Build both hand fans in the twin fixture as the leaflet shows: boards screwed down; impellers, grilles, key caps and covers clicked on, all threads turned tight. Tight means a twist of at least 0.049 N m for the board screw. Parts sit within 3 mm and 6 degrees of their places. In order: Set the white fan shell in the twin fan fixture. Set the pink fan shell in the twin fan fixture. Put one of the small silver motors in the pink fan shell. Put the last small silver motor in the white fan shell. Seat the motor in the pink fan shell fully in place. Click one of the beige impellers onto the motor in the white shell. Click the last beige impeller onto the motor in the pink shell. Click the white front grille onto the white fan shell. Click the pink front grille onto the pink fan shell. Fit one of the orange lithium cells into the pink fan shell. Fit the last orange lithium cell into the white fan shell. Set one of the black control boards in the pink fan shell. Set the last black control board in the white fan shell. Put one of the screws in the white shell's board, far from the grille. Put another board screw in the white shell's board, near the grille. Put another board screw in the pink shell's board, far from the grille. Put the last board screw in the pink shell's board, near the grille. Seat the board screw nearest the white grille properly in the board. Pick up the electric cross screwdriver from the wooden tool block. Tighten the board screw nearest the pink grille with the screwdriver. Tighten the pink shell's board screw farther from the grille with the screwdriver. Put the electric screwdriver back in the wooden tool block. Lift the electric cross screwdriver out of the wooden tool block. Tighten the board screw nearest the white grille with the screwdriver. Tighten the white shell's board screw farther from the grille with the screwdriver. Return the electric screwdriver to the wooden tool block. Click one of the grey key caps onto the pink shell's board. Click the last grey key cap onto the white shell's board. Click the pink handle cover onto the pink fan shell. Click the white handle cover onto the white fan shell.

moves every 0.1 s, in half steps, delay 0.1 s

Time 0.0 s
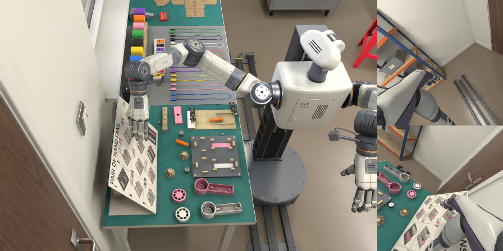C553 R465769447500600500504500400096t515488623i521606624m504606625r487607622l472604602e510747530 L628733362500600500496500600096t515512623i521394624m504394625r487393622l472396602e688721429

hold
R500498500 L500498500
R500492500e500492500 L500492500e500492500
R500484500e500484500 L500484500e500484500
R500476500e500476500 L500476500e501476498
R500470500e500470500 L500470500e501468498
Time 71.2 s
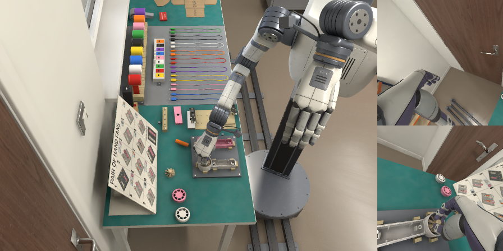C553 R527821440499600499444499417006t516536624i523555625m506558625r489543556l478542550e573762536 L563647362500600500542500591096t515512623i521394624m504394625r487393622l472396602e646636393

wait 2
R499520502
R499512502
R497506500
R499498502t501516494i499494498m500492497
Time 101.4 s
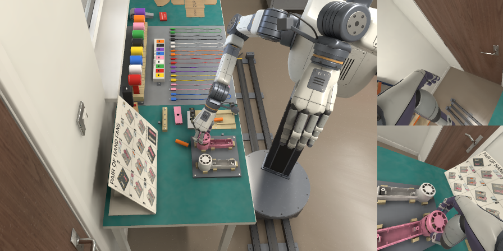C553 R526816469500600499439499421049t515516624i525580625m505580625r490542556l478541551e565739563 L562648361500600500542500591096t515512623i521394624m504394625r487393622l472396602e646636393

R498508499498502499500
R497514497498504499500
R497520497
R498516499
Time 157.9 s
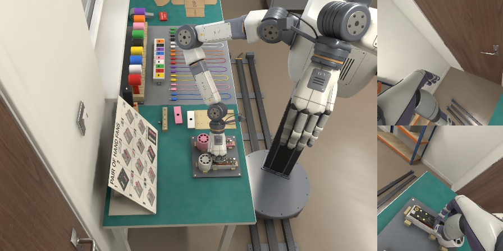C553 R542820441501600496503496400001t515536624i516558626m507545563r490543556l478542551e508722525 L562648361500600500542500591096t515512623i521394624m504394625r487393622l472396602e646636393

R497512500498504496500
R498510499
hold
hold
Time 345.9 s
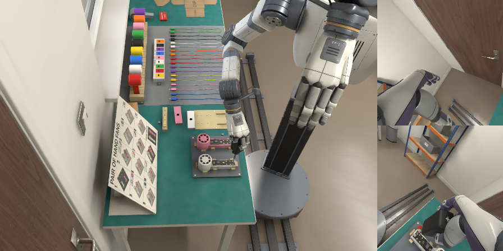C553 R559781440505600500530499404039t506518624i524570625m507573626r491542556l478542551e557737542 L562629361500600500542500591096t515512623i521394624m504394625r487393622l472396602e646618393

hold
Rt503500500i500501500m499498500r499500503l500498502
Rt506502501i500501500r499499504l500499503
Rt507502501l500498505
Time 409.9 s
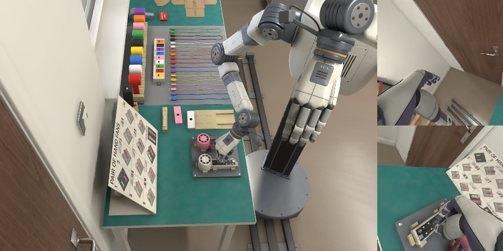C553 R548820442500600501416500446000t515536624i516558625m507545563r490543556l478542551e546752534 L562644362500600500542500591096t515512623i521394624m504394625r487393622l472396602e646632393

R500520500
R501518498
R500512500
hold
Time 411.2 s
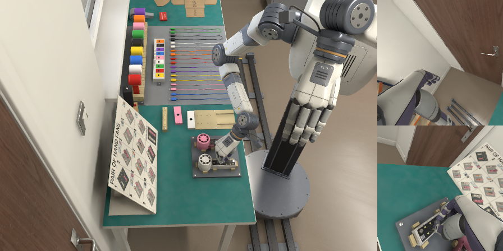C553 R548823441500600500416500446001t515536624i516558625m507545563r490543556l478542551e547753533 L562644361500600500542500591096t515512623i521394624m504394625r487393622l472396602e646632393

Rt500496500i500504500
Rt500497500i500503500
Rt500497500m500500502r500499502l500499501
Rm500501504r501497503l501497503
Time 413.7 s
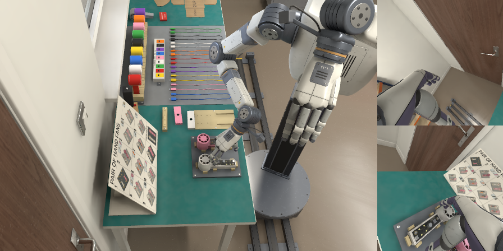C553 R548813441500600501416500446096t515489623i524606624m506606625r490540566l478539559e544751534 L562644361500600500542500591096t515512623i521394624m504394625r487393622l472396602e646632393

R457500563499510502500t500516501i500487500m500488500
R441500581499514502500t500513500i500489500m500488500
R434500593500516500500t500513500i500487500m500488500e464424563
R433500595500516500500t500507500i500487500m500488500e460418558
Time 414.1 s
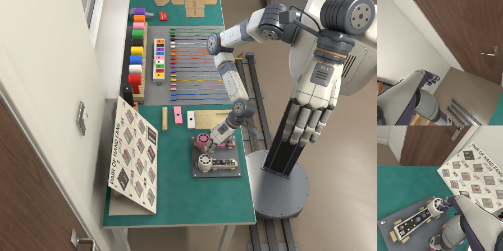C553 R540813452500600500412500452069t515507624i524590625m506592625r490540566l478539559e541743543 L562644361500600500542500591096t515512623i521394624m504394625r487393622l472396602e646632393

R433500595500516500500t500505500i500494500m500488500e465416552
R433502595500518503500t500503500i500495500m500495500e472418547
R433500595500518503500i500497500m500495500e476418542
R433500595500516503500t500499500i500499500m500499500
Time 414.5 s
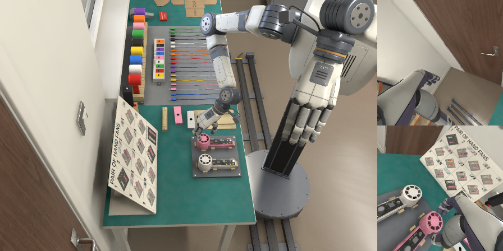C553 R526813471500600500407500462048t515515624i524579625m506578626r490540566l478539559e534726554 L562644361500600500542500591096t515512623i521394624m504394625r487393622l472396602e646632393

R432500597502516501500t501508499i500495500m500494499r500500499l501500499
R434500593502516501500t501500500i500499500m500499500r500501500l501500500
R440502583500516500500t501509499i500495500m500495499r500500499l500500499e497442523
R448502574499514502500t500498500i500502500m500502500r500500501l500500501e524468530
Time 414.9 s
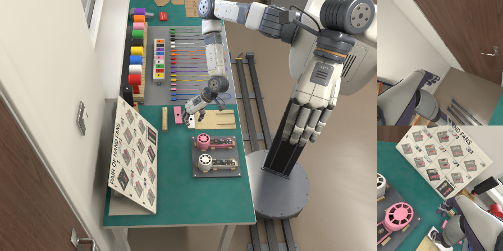C553 R513813490499600500404499473039t515520624i524574625m506574625r490540565l479539559e531711561 L562644362500600500542500591096t515512623i521394624m504394625r487393622l472396602e646632393

R451506566500512503500e579508549
R451520573502514501500e593530547
R451534576500514500500i500501500e564526526
R461538561499512502500e526520506
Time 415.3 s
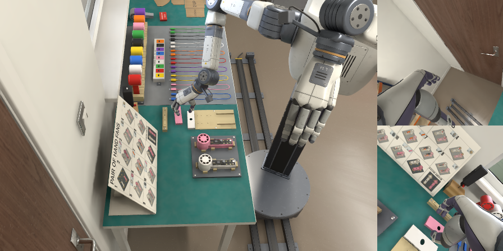C553 R502814505498600500402498482042t515519624i524576625m506575625r490540566l479539560e542710568 L561644361500600500542500591096t515512623i521394624m504394625r487393622l472396602e646632393

R471532538500508503500
R486520514
R496506505500502500500
R503500500
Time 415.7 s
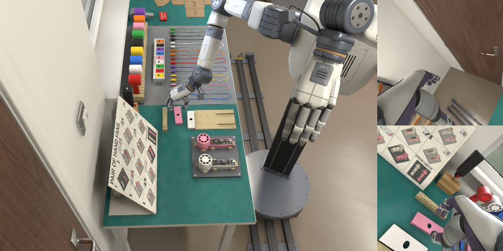C553 R496821514498600500401498488043t515518624i524576625m506576625r490540566l479539560e545713569 L561644362500600500542500591096t515512623i521394624m504394625r487393622l472396602e646632393

hold
hold
R498510499
R500528497502500501500
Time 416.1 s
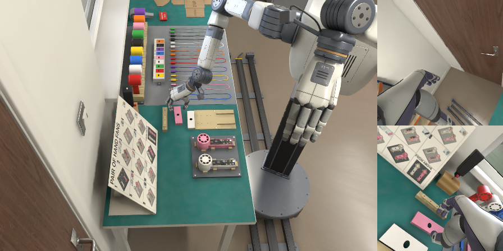C553 R496820514498600500401498489043t515518624i524576625m506576625r490540566l479539560e546713569 L562644362500600500542500591096t515512623i521394624m504394625r487393622l472396602e646632393

R500542497
R500552500
R500546500
R502536501
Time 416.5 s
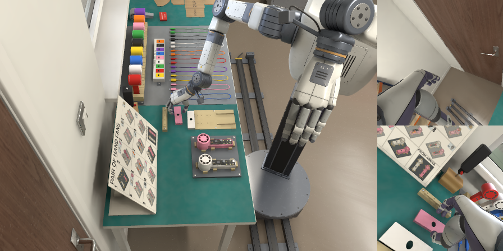C553 R496828513497600500401497489043t515518624i524576625m506576625r490540566l479539560e548720567 L562644361500600500542500591096t515512623i521394624m504394625r487393622l472396602e646632393

R501520498e502514491
hold
hold
Rt500501500i500499500m500499500
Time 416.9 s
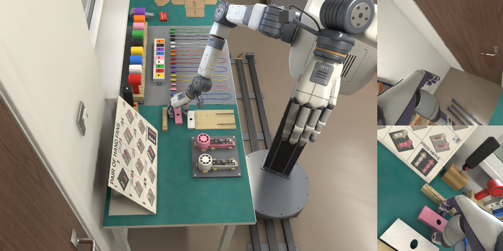C553 R496833513497600500401497489043t515518624i524576625m506576625r490540566l479539560e549724565 L562644362500600500542500591096t515512623i521394624m504394625r487393622l472396602e646632393

Rt500504500i500495500m500496500
hold
Rt500504500i500495500m500496500
Rt500503500i500495500m500496500
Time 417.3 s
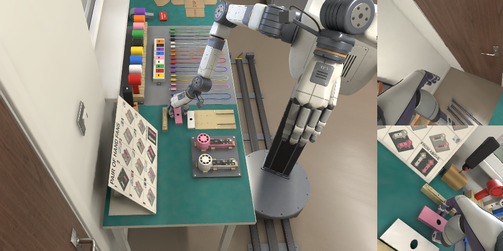C553 R496833513497600500401497489036t515521624i524572625m506572625r490540566l479539560e549724565 L562644361500600500542500591096t515512623i521394624m504394625r487393622l472396602e646632393

Rt500503500i500495500m500496500
Rt500498500i500499500m500496500
Rt500501500i500499500m501500500
Rt501515497i499493498m500495498r500500498l500500498
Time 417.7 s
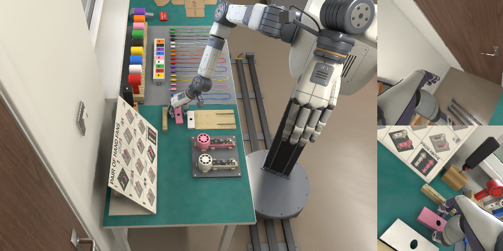C553 R496833513497600500401497489033t515521624i524569626m506569625r490540566l479539560e549724565 L562644361500600500542500591096t515512623i521394624m504394625r487393622l472396602e646632393

Rt502529492i498486496m500489496r500500497
Rt503535487i498482494m499485494l501500497
Rt503533488m499485494r500500497l501501497
Rt504533488i498481494m499483494r500500497
Rr500500497l500500498
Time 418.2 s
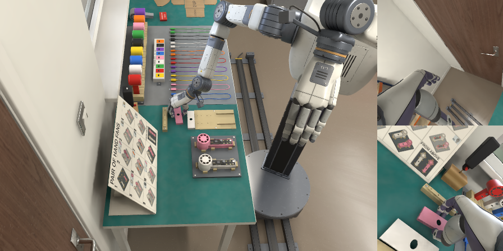C553 R496833513497600500401497489029t515525624i524568625m506569625r490540563l479539557e549724565 L562644361500600500542500591096t515512623i521394624m504394625r487393622l472396602e646632393

Rr500500497l500500498
Rt504534487l500500498
R500498500r500501497l500501498
R499482502
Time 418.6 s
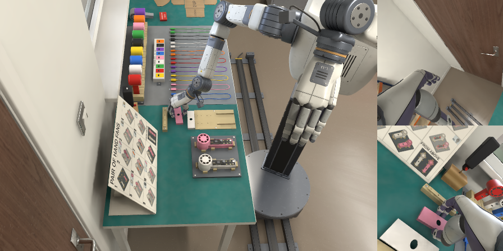C553 R496833513497600500401497489029t515524624i524567625m506568625r490540560l479540554e549724565 L562644361500600500542500591096t515512623i521394624m504394625r487393622l472396602e646632393

R499462502500496500500r500501498l500501498
R499438502500486500500
R501428498500476500500r499501498e487430528
R503428497498472499500e543462535
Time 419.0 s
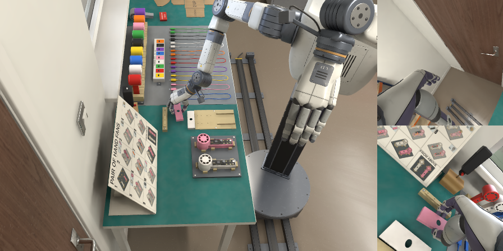C553 R496824514497600500402497483029t515524624i524568625m506568625r490541557l478541552e547718568 L562644361500600500542500591096t515512623i521394624m504394625r487393622l472396602e646632393

R504436495500474497500e595502536
R504438498500474500500r500502499l500501499e615524527
R514438489500468500500e601524515
R535440469499456502500e590518509
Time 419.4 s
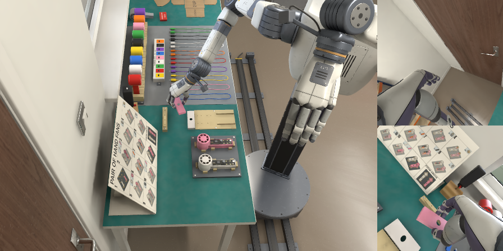C553 R497811513498600500406498465029t515524624i524568625m506568625r490542556l478542551e560714574 L562644362500600500542500591096t515512623i521394624m504394625r487393622l472396602e646632393

R557448449500446500500e573514505
R573470436502446501500e546508501
R581490429500450500500e523508498
R586500426500454500500e515514494
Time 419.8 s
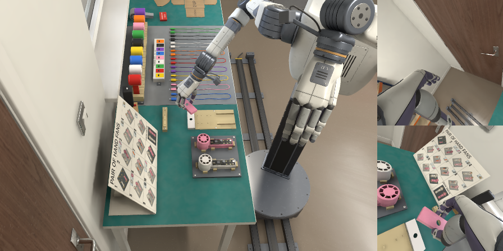C553 R509802502498600499423498436028t515524624i524568625m506568625r490543556l478542551e575718575 L562644361500600500542500591096t515512623i521394624m504394625r487393622l472396602e646632393

R586500426498454499500e503510497
R586500426498454499500
R585500427498454499500
R585502427500454500500
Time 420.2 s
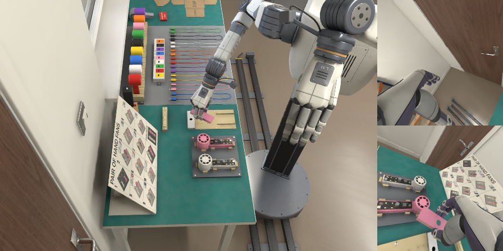C553 R526802488498600498447498415028t515524624i524568625m506568625r490543556l478542551e576720574 L562644361500600500542500591096t515512623i521394624m504394625r487393622l472396602e646632393

R585502427500454500500
R585508427498452499500
R574524434498450499500
R548558457498452499500
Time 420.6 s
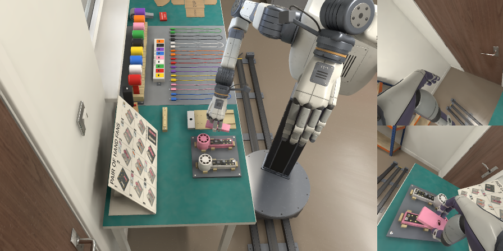C553 R543803473499600498478497403028t515524624i524568625m506568625r490543556l478542551e568723572 L562644362500600500542500591096t515512623i521394624m504394625r487393622l472396602e646632393

R522578479500458500500
R505574497501472498500
R499550502501484498500
Re469496488
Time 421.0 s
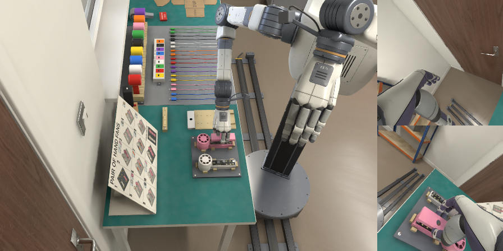C553 R548817469500600498502498400028t515524624i524568625m506568625r490543556l478542551e550726565 L561644361500600500542500591096t515512623i521394624m504394625r487393622l472396602e646632393

hold
R500500500
hold
hold
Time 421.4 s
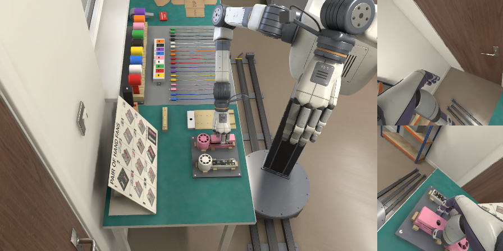C553 R548818469500600498504498400028t515524624i524568625m506568625r490543556l478542551e546726563 L562644362500600500542500591096t515512623i521394624m504394625r487393622l472396602e646632393

R497508497497502500500
R497516497497504500500
R497520497
R496518499500502500500
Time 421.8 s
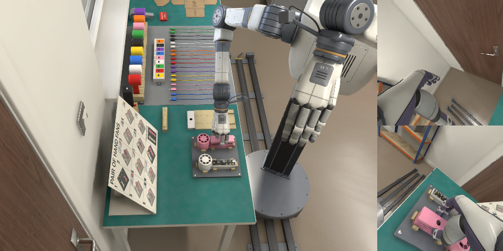C553 R547820469500600497503497400028t515524624i524568625m506568625r490543556l478542551e547727562 L561644361500600500542500591096t515512623i521394624m504394625r487393622l472396602e646632393

R494516501
R497514500
R498510499
hold
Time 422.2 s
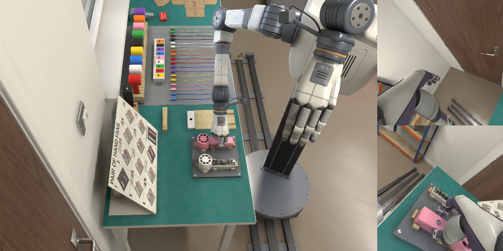C553 R547823469500600497502497400028t515524624i524568625m506568625r490543556l478542551e547729561 L561644361500600500542500591096t515512623i521394624m504394625r487393622l472396602e646632393

hold
hold
hold
R500508500
R502512501
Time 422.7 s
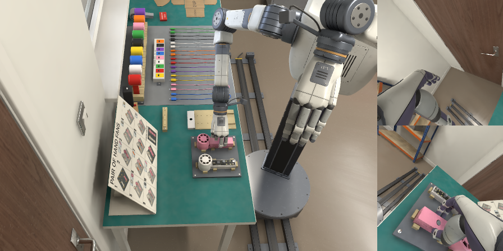C553 R547824469500600497502497400028t515524624i524568625m506568625r490543556l478542551e547729561 L562644362500600500542500591096t515512623i521394624m504394625r487393622l472396602e646632393

R502518501
R502522501
hold
hold
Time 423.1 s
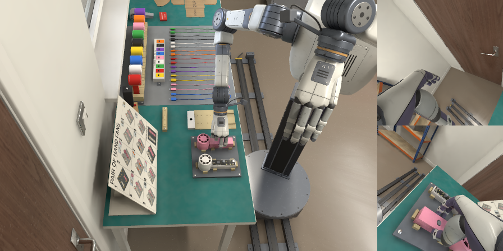C553 R547824468499600496502496400028t515524624i524567625m506567625r490543556l478542551e547729561 L562643362500600500542500591096t515512623i521394624m504394625r487393622l472396602e646632393

R500508503
R500498503t502527492i498487497m500489496
R499498502t501509498i499495499m500496499
Rt500499500i500501500m500501500
Rt500497500i500503500m500503500
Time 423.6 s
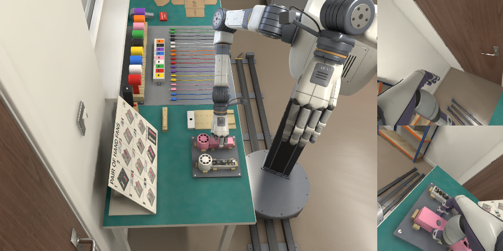C553 R547824469500600497502497400029t515524624i524568626m506568625r490543556l478542551e547729561 L562644361500600500541500591096t515512623i521394624m504394625r487393622l472396602e646632393

Rt500495500i500504500m500504500
Rt500493500i500508500m500508500r500498504l500498503
Rt500495500i500506500l500499503
Rt500498500m500504500r500498507l501498506
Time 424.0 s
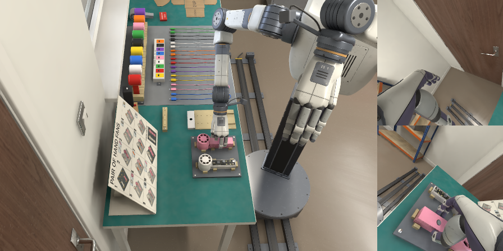C553 R547824469500600497502497400039t515518624i524572626m506573625r490543556l478542551e547729561 L562644362500600500542500591096t515512623i521394624m504394625r487393622l472396602e646632393

Rt500501500r500500504l501499503
Rm500499500r500500503l501498504
Rr500500502l501499503
Rr500500502
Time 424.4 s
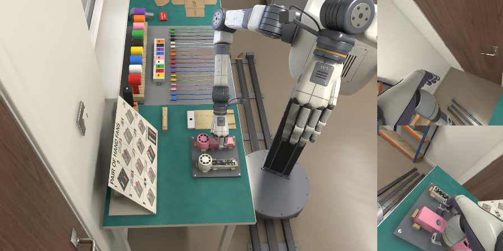C553 R547824469500600497502497400044t515517624i524576626m506576625r490541563l479539558e547729561 L562644362500600500542500591096t515512623i521394624m504394625r487393622l472396602e646632393

Rr500500502
Rr500500502l500500501
R500492500
R500478500r500499501
R500466500
R500464500
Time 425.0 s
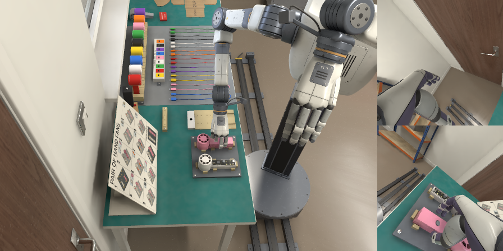C553 R547822469500600497502497400044t515517624i524576626m506576625r490541566l479539559e547728562 L562644361500600500542500591096t515512623i521394624m504394625r487393622l472396602e646632393

R502472501
R500486500
hold
hold
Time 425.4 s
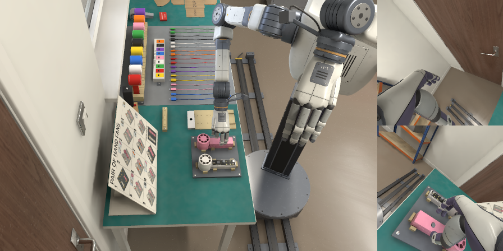C553 R547816469500600497502497400044t515517624i524576626m506576625r490540566l479539559e547725563 L562644362500600500542500591096t515512623i521394624m504394625r487393622l472396602e646632393

R500500500
Rt500497501i499504501m500496498
Rt500488502i497514502m499480487
Rt500478501i495523500m499472471
Rt500475498i494524497m500473458
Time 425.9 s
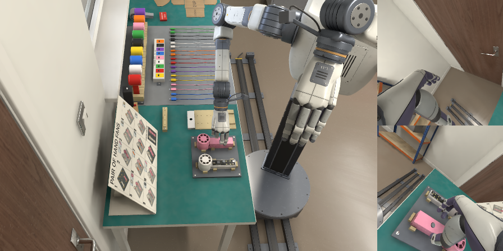C553 R547816469500600497502497400050t515510626i522586627m505563618r490540566l479539559e547725563 L562644361500600500542500591096t515512623i521394624m504394625r487393622l472396602e646632393

Rt500482497i494515496m501487464
Rm501495482
Rm501498493
Rm500500496
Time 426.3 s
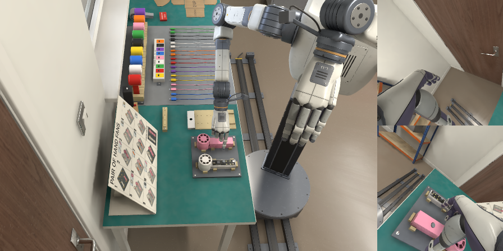C553 R547816469500600497502497400071t515489623i516605624m506543578r490540566l479539559e547725563 L562644361500600500542500591096t515512623i521394624m504394625r487393622l472396602e646632393

hold
R495498503500504500500t500507501i500486502
R484494513500512500500t500511501i500482502
R470488527500520500500t500515501i500484501
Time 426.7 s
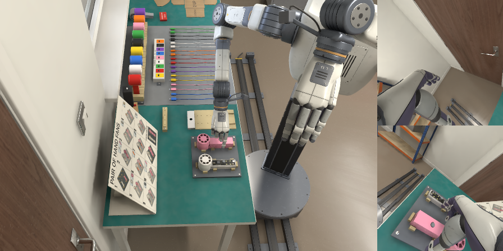C553 R546816469500600497500497400064t515492624i515598625m506544574r490540566l479539559e547725564 L562644361500600500542500591096t515512623i521394624m504394625r487393622l472396602e646632393

R457482540501528498500t500513500i500488500
R449482546501534498500t500512500i500489500
R444484550501538498500t500513500i500488500
R444488550501538498500t500513500i500488500
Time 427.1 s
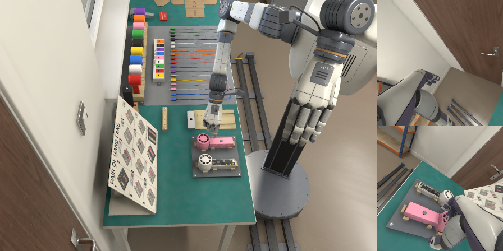C553 R537813477500600497480497402039t515508624i515580626m506544574r490540566l479539559e554721569 L562644362500600500542500591096t515512623i521394624m504394625r487393622l472396602e646632393

R443492551503538500500t500511500i500495500
R443498551502536501500t500509500i500495500
R443506551502538501500t500504499i500492498
R443512551503538500500t500499500i499499500
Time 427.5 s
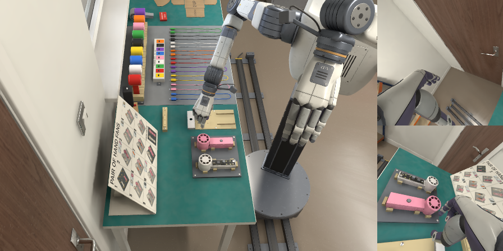C553 R526812487500600498456498410022t515521624i516572626m506544574r490540566l479539559e563719573 L562644361500600500542500591096t515512623i521394624m504394625r487393622l472396602e646632393

R445520548503538500500t500506499i500493499
R446528547503538500500t502525493i503478493m500500498r500501498l500501498
R451536545502538501500t500501500i500499500m500500501r500500501l500501500
R453538542502536501500t500496501i499507501m500500501r500500501l500500501
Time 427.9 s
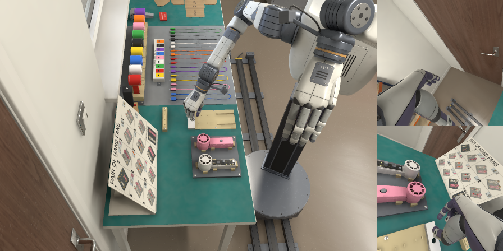C553 R515816497501600500433500425000t516535621i517556622m506544573r490541565l479539558e572724572 L562644362500600500542500591096t515512623i521394624m504394625r487393622l472396602e646632393

R463534532502528501500i498514504
R473526524500522500500
R487514513
hold
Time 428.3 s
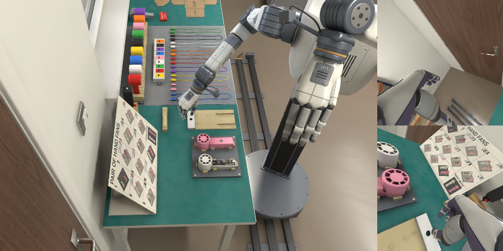C553 R508822503501600499421500439017t515525624i515569625m506544575r490540566l479539560e578732567 L562644361500600500542500591096t515512623i521394624m504394625r487393622l472396602e646632393

R500500500502500501500
hold
hold
R500514497
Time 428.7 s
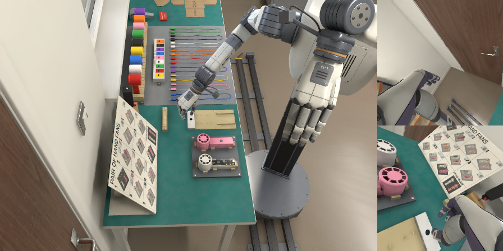C553 R508823503500600500420500439017t515524624i515569625m506544575r490540566l479539560e579732567 L562644361500600500542500591096t515512623i521394624m504394625r487393622l472396602e646632393

R498530496
R498538496
R498534499
R497524500
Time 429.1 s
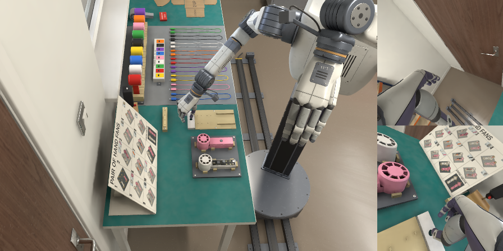C553 R508828503500600500420500439017t515524624i515569625m506544575r490540566l479539560e578735565 L562644361500600500542500591096t515512623i521394624m504394625r487393622l472396602e646632393

R496516502
R489508504
R482504509
R480500512
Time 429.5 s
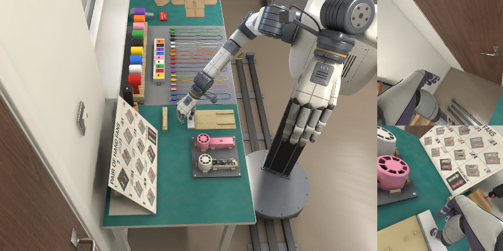C553 R506831503500600500421500439017t516524624i515569625m506544575r490540566l479539560e576737564 L562644361500600500542500591096t515512623i521394624m504394625r487393622l472396602e646632393

R480498512
R485492509
R492484504t499500501
R499468502
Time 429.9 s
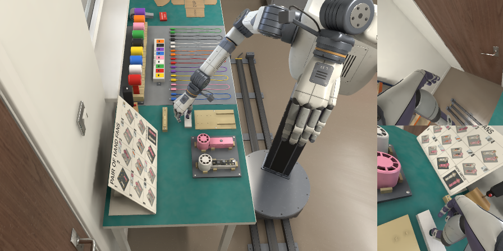C553 R503830505500600500421500439017t515524624i515569625m506544575r490540566l479539560e572734565 L561644362500600500542500591096t515512623i521394624m504394625r487393622l472396602e646632393

R499458502
R500454500
R500458500
R500474500t500500499
